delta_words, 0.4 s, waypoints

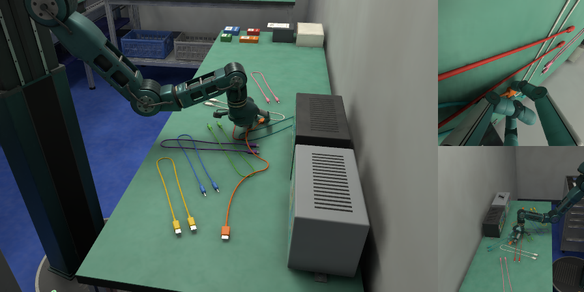R 126 627 1090, 51 65 56, 44 -76 48, 26, tips 0 29 106, 8 4 154, -23 13 157. Base. Camera 1488, -1 56 83, 100 1 0

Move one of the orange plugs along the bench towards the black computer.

R down 1 tipaway 0 open 6t500500500i510505499m498501497 B500500500
